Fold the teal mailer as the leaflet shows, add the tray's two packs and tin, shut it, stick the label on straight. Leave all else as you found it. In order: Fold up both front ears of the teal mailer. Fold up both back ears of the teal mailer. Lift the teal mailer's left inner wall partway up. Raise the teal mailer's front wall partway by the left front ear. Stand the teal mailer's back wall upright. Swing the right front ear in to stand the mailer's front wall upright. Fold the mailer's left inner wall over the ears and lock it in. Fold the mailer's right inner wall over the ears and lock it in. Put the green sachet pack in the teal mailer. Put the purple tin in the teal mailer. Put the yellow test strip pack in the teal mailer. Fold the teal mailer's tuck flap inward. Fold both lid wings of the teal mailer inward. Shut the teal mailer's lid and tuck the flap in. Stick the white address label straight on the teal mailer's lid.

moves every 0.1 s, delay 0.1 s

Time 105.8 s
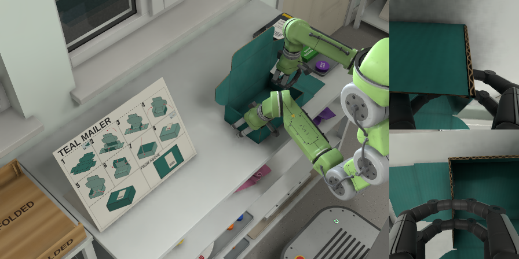C549 R581825584498600502429500429000t518492630i518503629m482506629r482495628e647766542 L541833542462583541430502429046t518530632i518467637m482473633r482528633e605788452

Li500508493m500504496r500496496
R499501502500500500500 Lt500493497i500510492m500507497r500493496
Li500509494m500506498r500494498
Lt500495499i500509496m500506499r500494499
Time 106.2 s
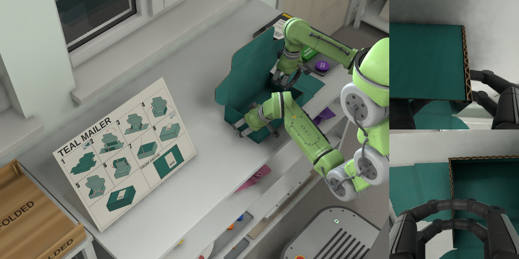C549 R581825584498600503429500429000t518492630i518503630m482505630r482495630e647766542 L541833542461583540430502429034t518524629i518473630m482478629r482522628e605788452

Rm500490495 Lt500495499i500508497m500506498r500494498
Lt500495499i500509497m500506498r500493498
Lt500494499i500509497m500506499r500492498
R502505498e500497500 Lt500494499i500510497m500506499r500491497e500494499
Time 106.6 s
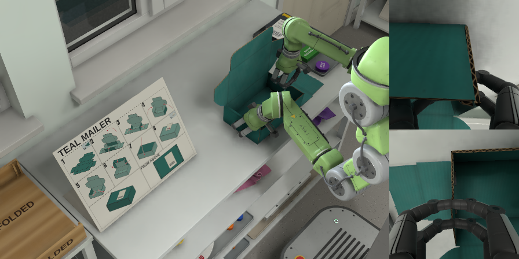C549 R581825584498600502429500429000t518492630i518503630m482505630r482495630e647766542 L540833542461583540430502429023t518518628i518479628m482485626r482518628e605788452

R505511496498500498500 L501499497500500501500t500494498i500511496m500507498r500490496
R507519494497500497500 L501499494500500503500t500493497i500512495r500489495
R508520494i500492496 Lm500509496
R508520494 L501501497i500514494m500510495r500489494
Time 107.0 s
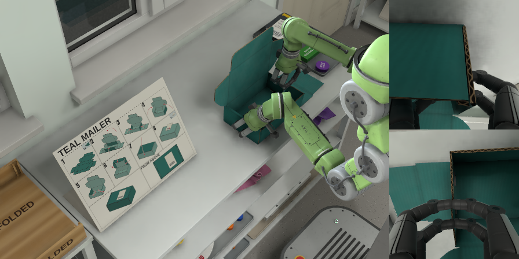C549 R581825584499600501429500430000t518492630i518503629m482506630r482495629e647765543 L541833541460582541430501429021t518516629i518479629m482486628r482516629e606786450

Lt500494496i500515493m500510494r500488493
Lm500511494r500487493
L500501499499501501500t500493496i500516492m500512493r500486492
Lt500492496i500517492
Li500518491m500513492r500485491
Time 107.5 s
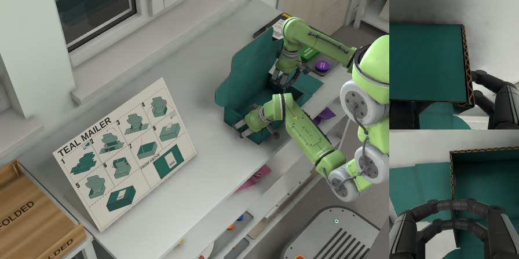C549 R581825584499600501429500430000t518492629i518503628m482506629r482495628e647765543 L541833541460582541430501429021t518516629i518479629m482486628r482516629e607786450

Lm500514492r500484491
L500500499t500491495i500519490m500515491r500483490
Li500520490m500515490
Lt500490494i500520489m500516489r500482489
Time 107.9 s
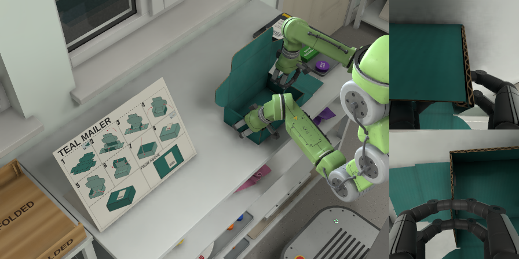C549 R581825584499600501429500430000t518492629i518503628m482506629r482495628e647765543 L541833541460582541430501429020t519516629i518479629m482486628r482516629e607786450

hold
Lt500489494i500521488m500517488r500481488
hold
Li500520488m500518488r500480487
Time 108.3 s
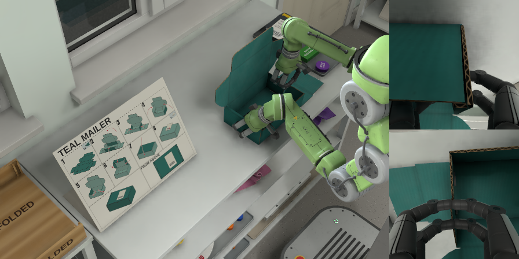C549 R581825584499600501429500430000t518492629i518503628m482506629r482495628e647765543 L540833541460582541430501429016t519515628i518482629m482487627r482515629e607786450

Li500516490m500516490
Li500511494r500483489
Li500508497m500513493
hold
Lm500513492
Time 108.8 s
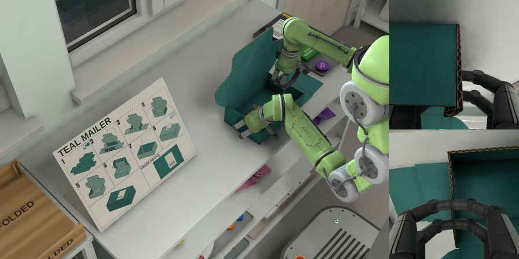C549 R581825584499600501429500430000t518492629i518503628m482506629r482495628e647765543 L540833540459582541430500429005t519511627i518490626m482491625r482512628e607786450

hold
Li500507496
Lr500483488
Li500507497m500513491
R508517496
R508508496
R504498493496499500500
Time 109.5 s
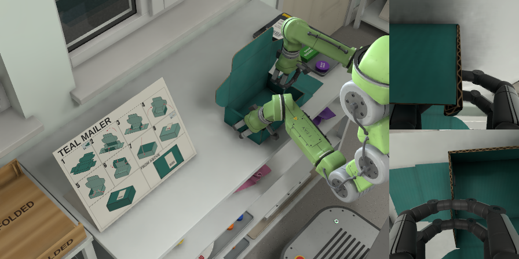C549 R581825583500600501429500429000t518492629i518503628m482505630r482495629e647765543 L540833540460582540430500429005t519511627i518490626m482490625r482512627e607786450

R494484486493499504500i500493497 Li500506497r500484488
R481474479492500508500 Lt500497497i500500501m500508495r500489492
R470477473491500510500 Lt500498498r500490493
R464488469490500509500 L501500499i500500501
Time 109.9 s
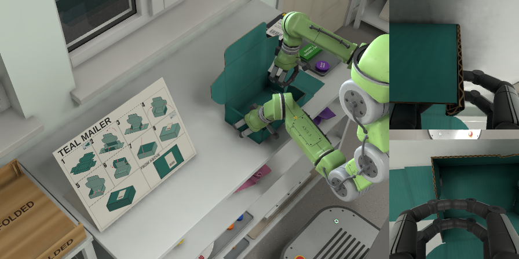C549 R574817575490599489430486430000t518492630i518503630m482505631r482495631e646761542 L541833541459582541429500429006t519511627i518489627m482490625r482512627e607786450

R460494468491500508500 L500503500
R459498469492500508500i500493496r500509495 L500505501
R458500469492500509500t500501499i500498499m500496498r500504498 L501505501m500508496
R459501469492500508500i500499499r500503498 L502506501t500497498i500503499m500509495r500488492
